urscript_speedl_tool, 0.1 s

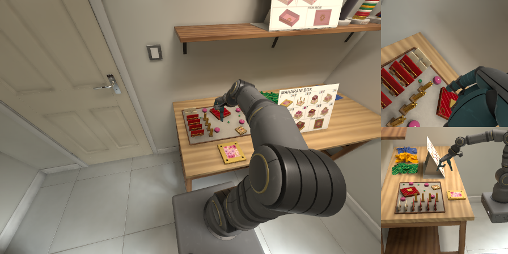R 138 427 476, 0 100 0, -23 0 97, 60, tips 13 -10 103, 13 89 104, 5 36 66. Base. Camera 680, 0 75 67, 100 0 0

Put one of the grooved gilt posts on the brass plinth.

speedl(in_tool([-0.007, 0.020, 0.010, 0.00, 0.13, 0.00]), a=5)
rq_move(68)
set_thumb([0.001, 0.024, 0.005])
set_index([-0.002, -0.021, 0.003])
set_middle([0.000, 0.000, 0.000])
set_base([0.000, 0.000, 0.00])
